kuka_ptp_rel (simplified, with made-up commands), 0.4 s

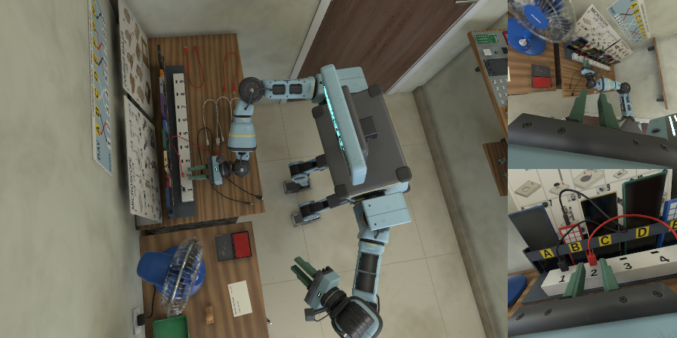R joints 121 16 -121 95 3 -81 -60, 681 -85 58, 98 -10 -16, -10 -100 0, 27. L joints 108 65 -15 99 121 -99 -140, 430 345 430, 39 -75 -53, -35 -66 67, 22. Torso joints 355. Base. Camera 669 304 1436, -17 -25 -95, -97 22 11

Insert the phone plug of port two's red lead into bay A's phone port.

R: PTP_REL {A1 2.61, A2 0.05, A3 4.48, A4 13.85, A5 13.90, A6 -16.64, A7 -5.28}
L: PTP_REL {A1 0.02, A2 -0.05, A3 -0.05, A4 -0.07, A5 -0.05, A6 -0.01, A7 -0.04}
